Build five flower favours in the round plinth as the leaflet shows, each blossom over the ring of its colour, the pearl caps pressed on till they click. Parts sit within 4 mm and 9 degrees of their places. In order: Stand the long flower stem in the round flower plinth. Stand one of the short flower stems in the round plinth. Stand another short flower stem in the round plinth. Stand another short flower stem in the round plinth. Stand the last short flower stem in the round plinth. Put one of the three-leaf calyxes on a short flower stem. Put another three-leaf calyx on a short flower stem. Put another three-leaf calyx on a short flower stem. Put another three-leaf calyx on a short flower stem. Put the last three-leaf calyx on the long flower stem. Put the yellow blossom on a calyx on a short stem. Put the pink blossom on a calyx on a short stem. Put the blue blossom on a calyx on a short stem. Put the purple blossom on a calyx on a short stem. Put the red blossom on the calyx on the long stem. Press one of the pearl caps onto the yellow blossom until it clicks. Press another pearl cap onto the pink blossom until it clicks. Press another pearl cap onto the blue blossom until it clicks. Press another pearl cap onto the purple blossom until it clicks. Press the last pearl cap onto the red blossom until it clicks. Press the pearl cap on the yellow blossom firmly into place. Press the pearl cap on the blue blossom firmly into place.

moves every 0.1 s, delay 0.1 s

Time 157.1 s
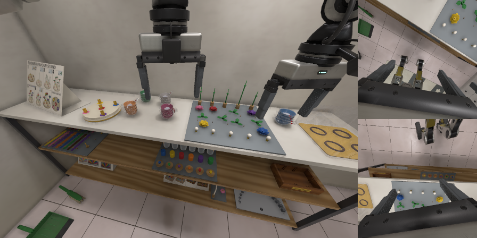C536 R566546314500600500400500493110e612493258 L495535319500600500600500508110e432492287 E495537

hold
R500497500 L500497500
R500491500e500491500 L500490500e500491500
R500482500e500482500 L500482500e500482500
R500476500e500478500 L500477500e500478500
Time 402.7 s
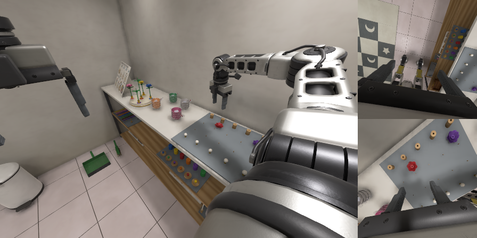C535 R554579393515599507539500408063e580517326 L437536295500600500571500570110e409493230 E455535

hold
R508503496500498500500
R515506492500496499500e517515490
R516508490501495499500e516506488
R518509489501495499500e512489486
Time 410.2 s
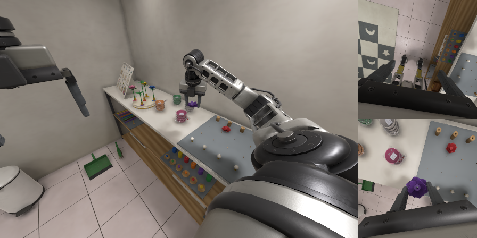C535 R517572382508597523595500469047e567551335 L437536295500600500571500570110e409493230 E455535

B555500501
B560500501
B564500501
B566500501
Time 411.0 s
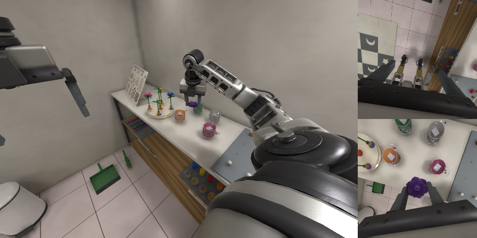C535 R517572382508597523595500469047e568551335 L437536295500600500571500570110e410493229 E455535

B564500501
B561500501
B556500501
B551500501
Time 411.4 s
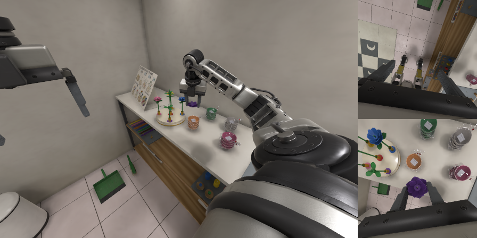C535 R517572382508597523595500469047e568551335 L437536295500600500571500570110e410493229 E455535

B544500501
B537500501
B530500501
B522500500
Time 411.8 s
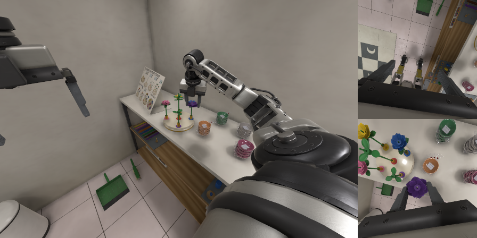C535 R517572382508597523595500469047e568551335 L437536295500600500571500570110e410493229 E455535

B513500500
B505500500
hold
hold
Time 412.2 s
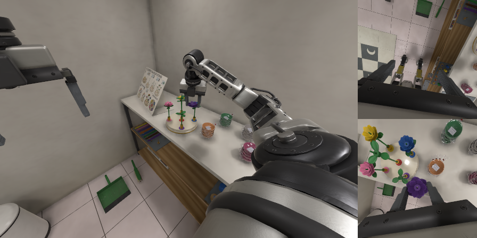C535 R517572382508597523595500469047e568551335 L437536295500600500571500570110e409493230 E455535

hold
hold
R500503506500499500500e501497500
R500506510500498500500e501494501
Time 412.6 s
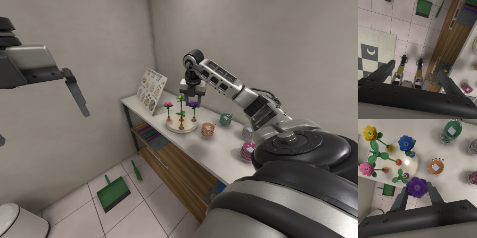C535 R517573383508597523595500470047e568550335 L437536295500600500571500570110e409493230 E455535

R500509509500498500500e503495500
R501511505e506496498
R500511503e505497498
R500510501
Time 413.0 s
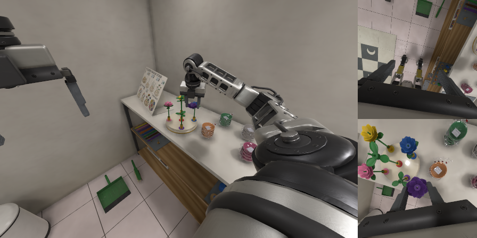C535 R517577386507597523596500471047e569548335 L437536295500600500571500570110e409493230 E455535

R500507500
R500504500
R500503500
hold
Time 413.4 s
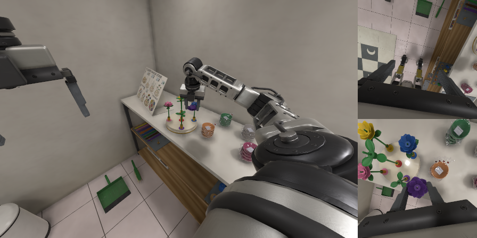C535 R517580386507597523596500471047e570548334 L437536295500600500571500570110e410493230 E455535

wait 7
R500500499
hold
hold
hold
R494500504
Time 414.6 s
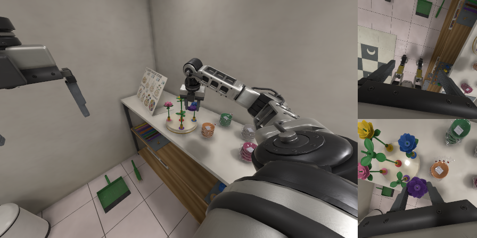C535 R517580386507597523596500471047e570548334 L437536295500600500571500570110e409493230 E455535

R487500508
R482500510
R480500512
R480501512
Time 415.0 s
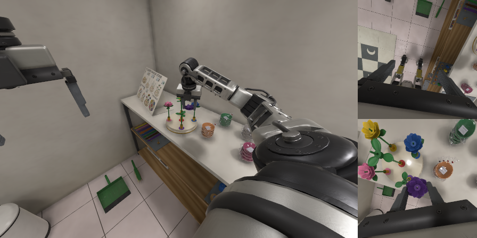C535 R511580389507597523596500471047e561551337 L437536295500600500571500570110e410493230 E455535

R482503511
R486505509
R491507506
R495507502
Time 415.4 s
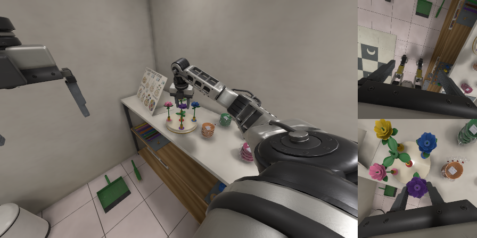C535 R504581394507597523596500471047e553552339 L437536295500600500571500570110e410493230 E455535

R499506501
R500505500
R500504500
R500504500
